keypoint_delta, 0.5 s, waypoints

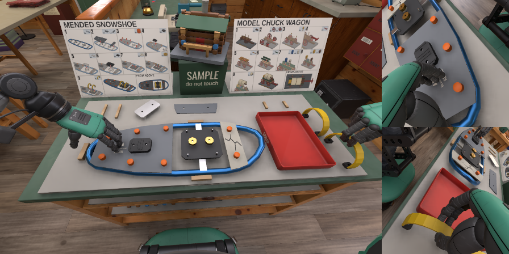R 481 359 243, -1 100 0, -100 -1 -4, 15, tips 15 33 124, 23 63 125, 7 63 124, -10 43 56, -22 42 51. L -286 395 241, -23 97 -1, -97 -23 -6, 96, tips 15 12 123, 21 -106 124, 4 -106 126, -13 -107 122, -28 -104 102. Base. Head -3 43. Camera 1278, 1 78 63, 100 -1 0

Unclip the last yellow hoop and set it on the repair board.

R500515501487499499517500500t501511497i499494498m499495498r500500500l501500501 L501510501494493497491501498t500500500i500500500m498494500 B500500500
